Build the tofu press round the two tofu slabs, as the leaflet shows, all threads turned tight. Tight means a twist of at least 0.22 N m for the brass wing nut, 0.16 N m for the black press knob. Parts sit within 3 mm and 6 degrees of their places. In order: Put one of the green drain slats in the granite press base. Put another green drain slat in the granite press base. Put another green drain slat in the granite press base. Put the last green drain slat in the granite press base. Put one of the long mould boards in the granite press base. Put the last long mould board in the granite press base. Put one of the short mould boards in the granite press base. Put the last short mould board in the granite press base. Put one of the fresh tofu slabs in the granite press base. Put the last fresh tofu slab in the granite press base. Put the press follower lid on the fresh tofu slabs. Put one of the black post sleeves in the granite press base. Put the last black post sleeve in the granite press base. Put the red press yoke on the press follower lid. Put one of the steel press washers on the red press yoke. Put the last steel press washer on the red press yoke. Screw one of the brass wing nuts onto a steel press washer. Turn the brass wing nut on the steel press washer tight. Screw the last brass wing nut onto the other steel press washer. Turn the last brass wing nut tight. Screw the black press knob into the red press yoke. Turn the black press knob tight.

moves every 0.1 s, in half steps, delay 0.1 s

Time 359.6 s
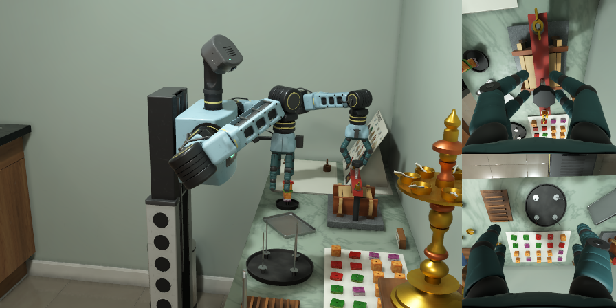C516 R537617592499600500519500598112t519434631i519566631m481566631r481434631e477596558 L614639706501600500596500472031t518524631i519477631m481477631r481535632e567598764

L476502445t500499500i500501500r500492498
L475504442t499487497i500510497m500509497r500494497
L476504445t499475494i500522492m500521493r500485495
L483502456t500465488i500533483m500533483r500472487
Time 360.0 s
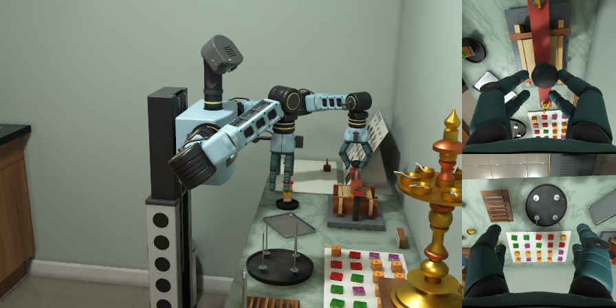C516 R536617592500600500519500598112t519434631i519566631m481566631r481434631e477597558 L612639696501600501596499472039t519534632i519479631m481478630r481524630e568597758

L499500474t500466486i500531481m500532481r500469484
L515498490t500509503i500481507m500481507r500512505
L527500501
L529502509i500478508m500479507
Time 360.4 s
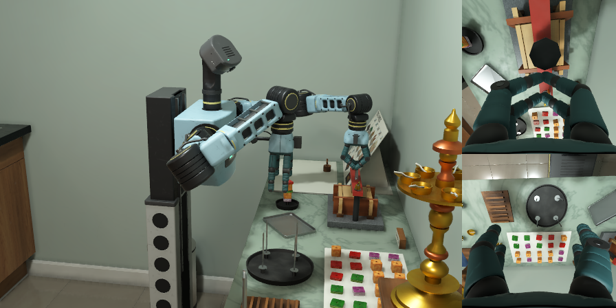C516 R535617592500600500519500598112t519434631i519566631m481566631r481434631e477596558 L610639690500600501596500471000t518510627i519498623m481497624r481510626e569597753

L526502524
L520500541
L519500556
L521504565r500501500
